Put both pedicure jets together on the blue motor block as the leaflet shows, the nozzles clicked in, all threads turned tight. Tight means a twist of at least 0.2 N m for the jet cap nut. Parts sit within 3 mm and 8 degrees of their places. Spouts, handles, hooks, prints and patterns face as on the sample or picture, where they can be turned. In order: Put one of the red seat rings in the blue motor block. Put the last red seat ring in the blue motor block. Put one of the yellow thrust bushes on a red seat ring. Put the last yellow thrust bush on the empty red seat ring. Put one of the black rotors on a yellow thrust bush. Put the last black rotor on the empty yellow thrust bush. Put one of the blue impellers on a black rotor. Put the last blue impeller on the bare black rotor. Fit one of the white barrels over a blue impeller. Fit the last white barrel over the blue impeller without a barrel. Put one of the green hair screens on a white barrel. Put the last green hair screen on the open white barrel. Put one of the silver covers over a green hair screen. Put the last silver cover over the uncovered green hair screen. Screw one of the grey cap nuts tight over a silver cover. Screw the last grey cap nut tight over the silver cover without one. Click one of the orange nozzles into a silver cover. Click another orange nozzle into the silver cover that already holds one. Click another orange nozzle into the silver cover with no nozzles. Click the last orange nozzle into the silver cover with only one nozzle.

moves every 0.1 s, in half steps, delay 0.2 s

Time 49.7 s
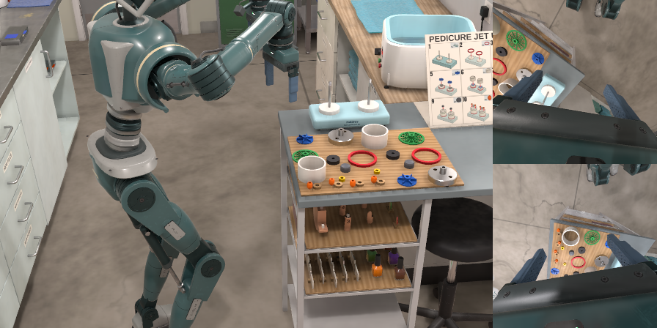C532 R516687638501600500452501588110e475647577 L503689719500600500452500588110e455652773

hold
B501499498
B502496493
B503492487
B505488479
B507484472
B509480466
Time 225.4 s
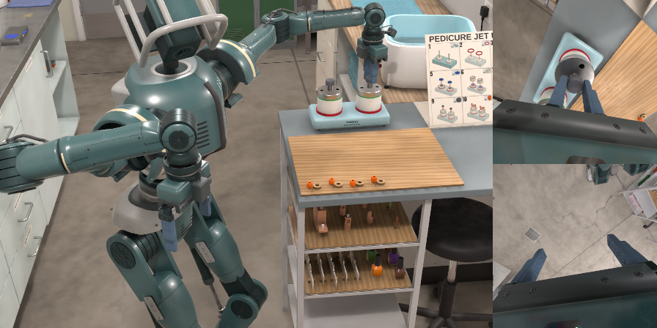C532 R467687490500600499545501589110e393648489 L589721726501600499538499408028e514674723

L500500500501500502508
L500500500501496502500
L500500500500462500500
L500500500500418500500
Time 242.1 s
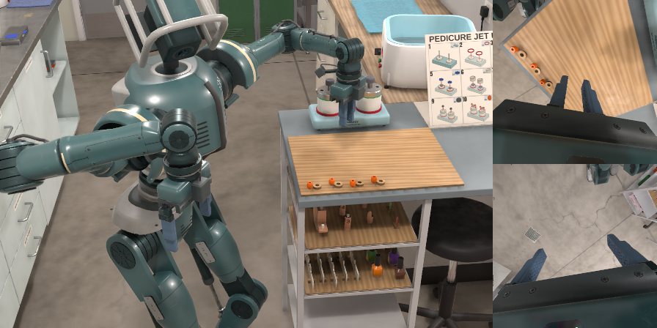C532 R467687490500600499545501589110e393648489 L560723652500600500563499578026e525684716

L465546409498486501500
L470564425498486501500
L478580441500486500500
L487578463500488500500
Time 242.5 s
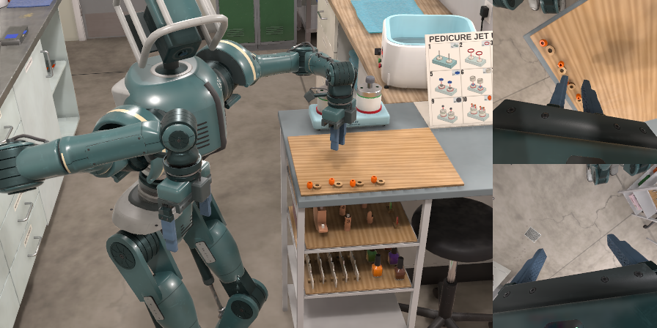C532 R467687490500600499545501589110e393648489 L553730634500600500555500583026e535694706

L493560485
L498536497
hold
L500502500
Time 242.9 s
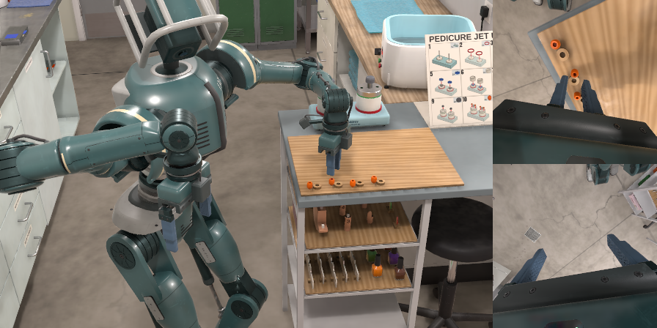C532 R467687490500600499545501589110e393648489 L551746628500600500550500587026e536703700

hold
L500500500
L500510500
L500526500
L499532498
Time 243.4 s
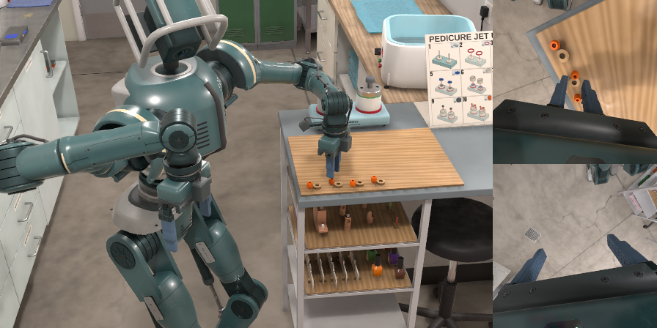C532 R467687490500600499545501589110e393648489 L551746628500600500550500587026e536703701

L499528498
L500518500
hold
hold
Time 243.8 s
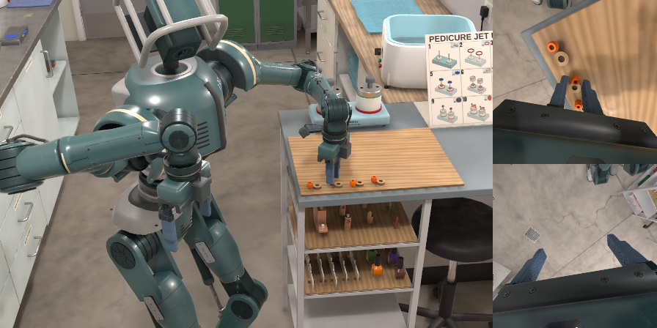C532 R467687490500600499545501589110e393648489 L551752628500600500550500587026e535705701

L500500500500498500474
hold
L500500500500500500500
hold
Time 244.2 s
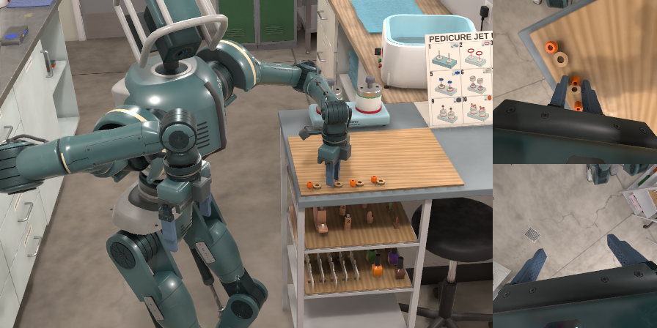C532 R467687490500600499545501589110e393648489 L551752628500600500549500587016e535705701

hold
hold
L500482500
L501462502
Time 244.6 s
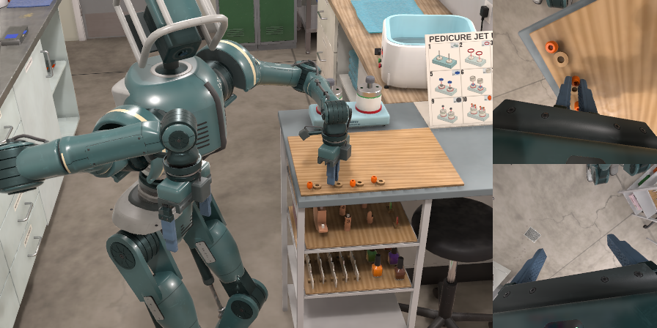C532 R467687490500600499545501589110e393648489 L551752628500600500550500587013e535705701

L502436511500496500500
L503418524500490500500
L507416545500486500500
L509428567501484502500
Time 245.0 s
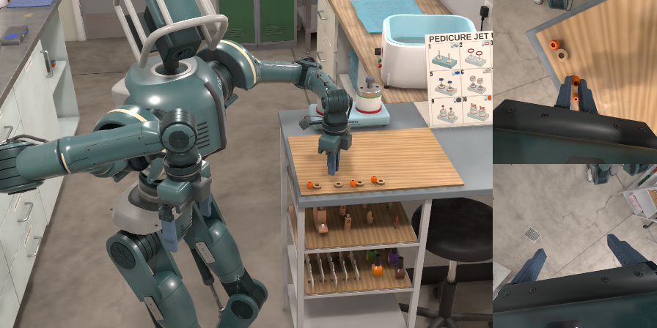C532 R467687490500600499545501589110e393648489 L551740630501600500546500589013e536700702

L510444585501484502500
L511458594500484500500
L511468599500482500500
L512474600501482502500
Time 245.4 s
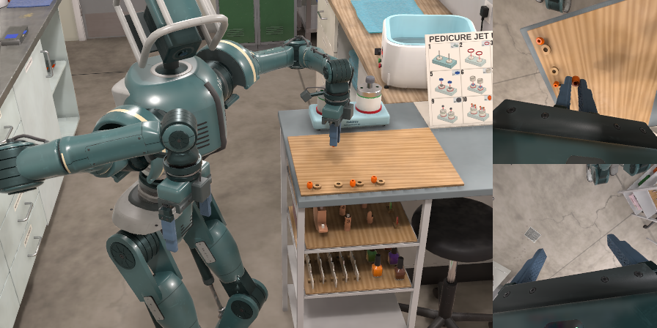C532 R467687490500600499545501589110e393648489 L553727647500600500536500593013e526685716

L514478602501482502500
L514480602500482500500
L514478602500484500500e422432518
L514476602502484499500e432452511
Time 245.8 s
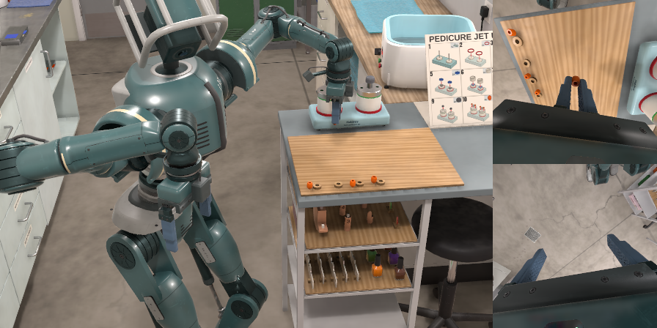C532 R467687490500600499545501589110e393648489 L556723666500600500525500597013e512669724

L514478602502482499500
L514478602500482500500
L514478602500484500500
L513478605502484499500
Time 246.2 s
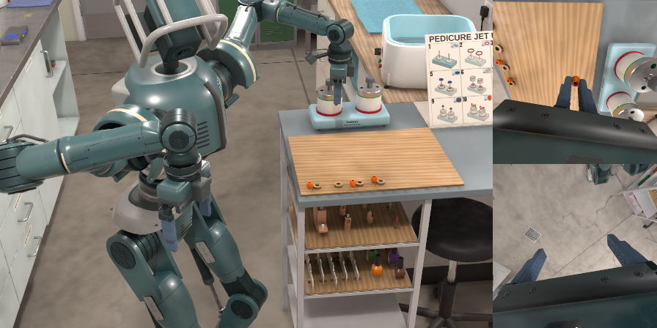C532 R467687490500600499545501589110e393648489 L559717690500600499511501599013e494656727

L512482603503482501500
L514486602501482502500
L512500596501484502500
L511514583502488499500
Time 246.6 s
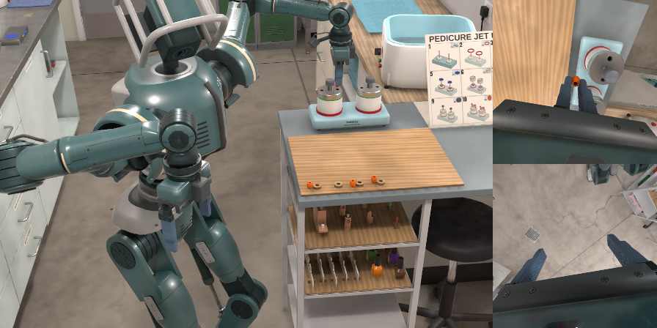C532 R467687490500600499545501589110e393648489 L562713710500600500499500600013e490653727

L507526554502492499500
L504530521
L502520503
hold
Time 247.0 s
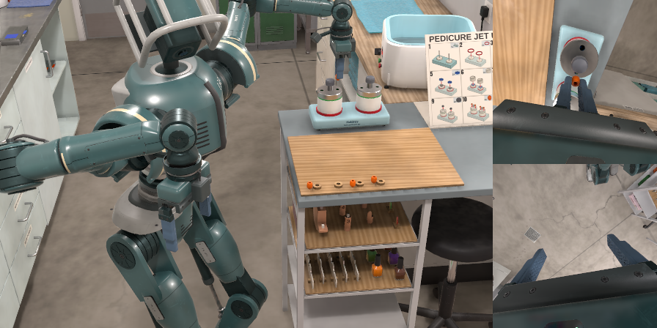C532 R467687490500600499545501589110e393648489 L564717724500600500492500600013e490654727

L499500498
hold
L500502500
L500510500
L500518500
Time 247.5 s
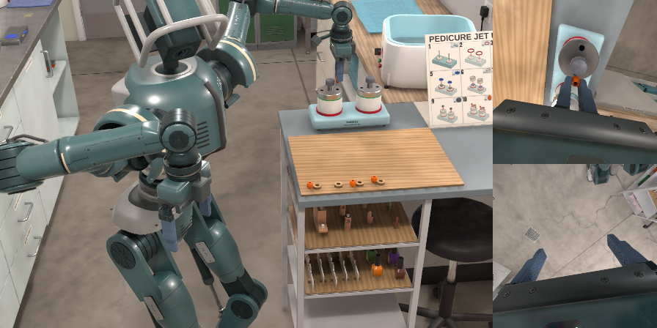C532 R467687490500600499545501589110e393648489 L564718724500600500492500600013e490654727

L500520500
L500520500
L500520500
L500520500
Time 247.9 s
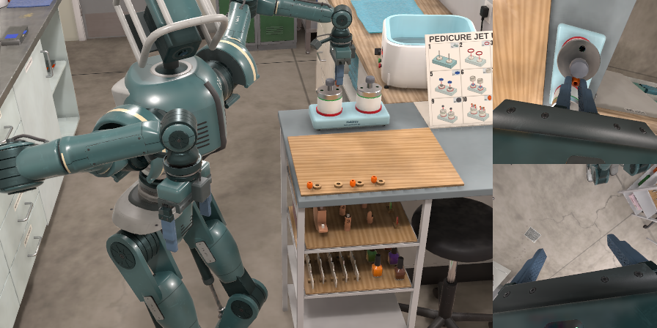C532 R467687490500600499545501589110e393648489 L564722724500600500492500600013e490654727

L500518500
L500520500
L500526500
L500532500
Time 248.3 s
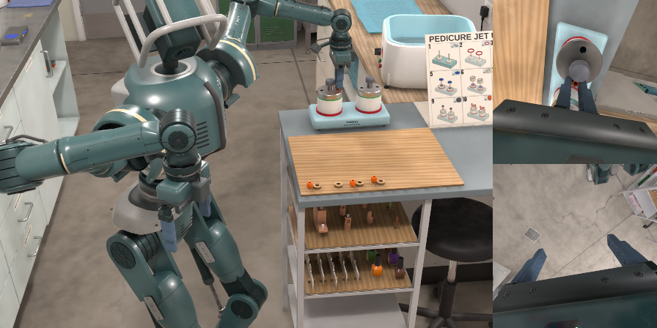C532 R467687490500600499545501589110e393648489 L564724724501600500491500600013e491655727

L500538500
L500544500
hold
hold
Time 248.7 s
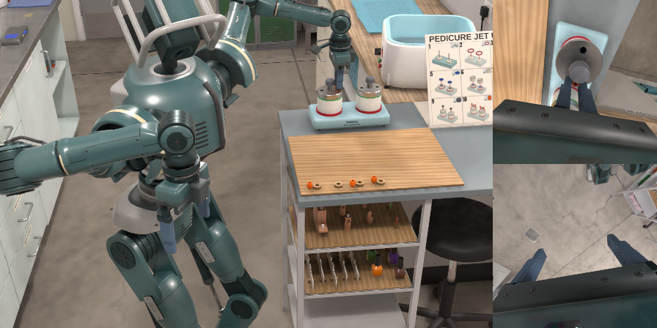C532 R466688490501600499545500589110e393648489 L564726725501600500491500600013e491655727

hold
L499518498
L501502497
L501498497
hold
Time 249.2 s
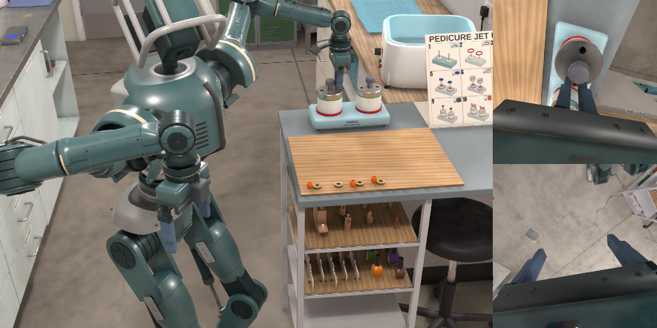C532 R467687490500600499545501589110e393648489 L564726725501600500491500600013e491655727

hold
hold
L499496498500500500510
hold
L500498500
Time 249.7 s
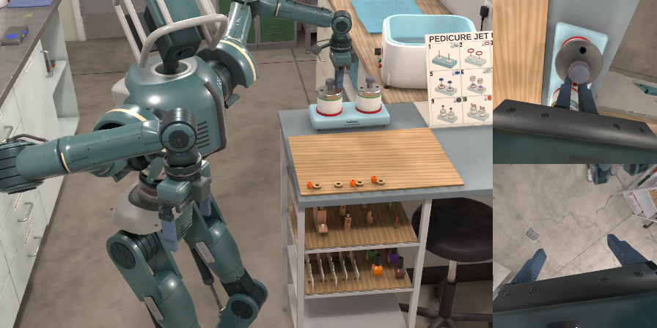C532 R467687490500600499545501589110e393648489 L564726724500600500491500600017e491655727

hold
L501498502
L500474500
L500448496
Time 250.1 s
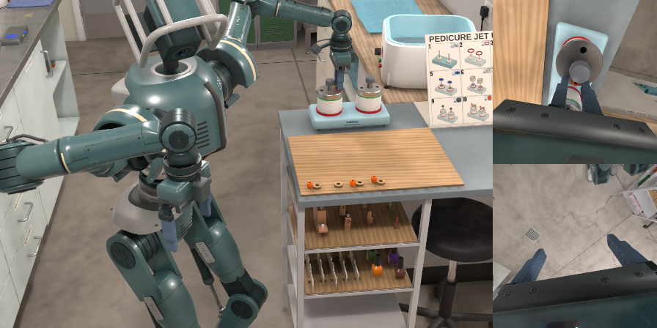C532 R467687490500600499545501589110e393648489 L564725724500600500491500600023e491655727

L504434472
L511440442498500501503
L516466412
L519494397
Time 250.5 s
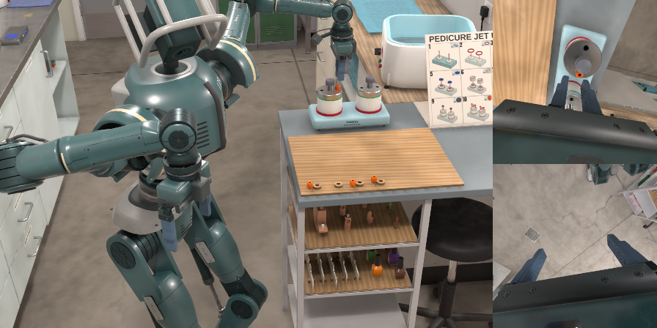C532 R467687490500600499545501589110e393648489 L565713718500600500491500600025e491653727

L519514390
L519520390
L519522390500500500500
L519522390
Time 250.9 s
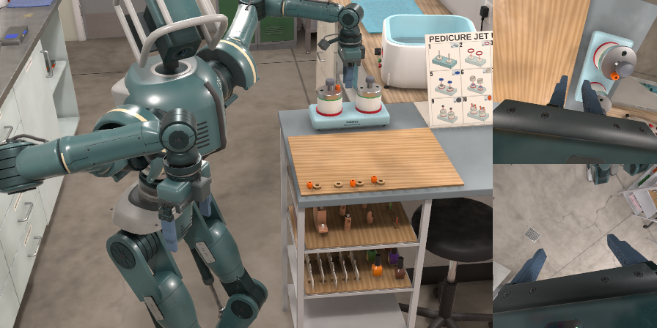C532 R467687490500600499545501589110e393648489 L569714696500600500491500600026e500658726

L519522390
L519522390
L520522391e590612452
L520522391e587606435
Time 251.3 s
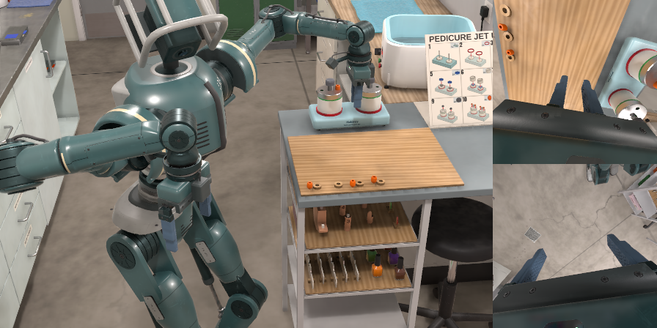C532 R467687490500600499545501589110e393648489 L572718672500600500492500600026e518675721

L521524389e580580427
L519530390e572548425
L518538395e559530431
L516552403e547524436
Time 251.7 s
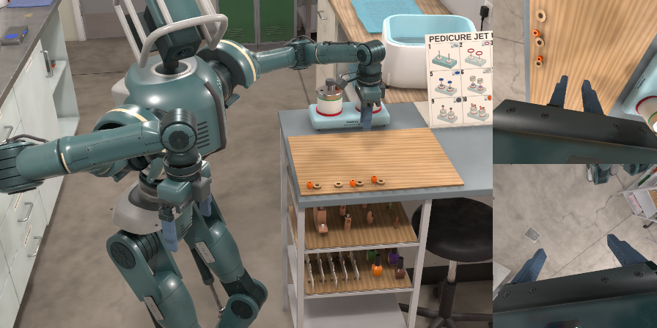C532 R467687490500600499545501589110e393648489 L576724649499600500491500600026e535692706

L513572422e532522450
L511584442
L505578466
L501558486
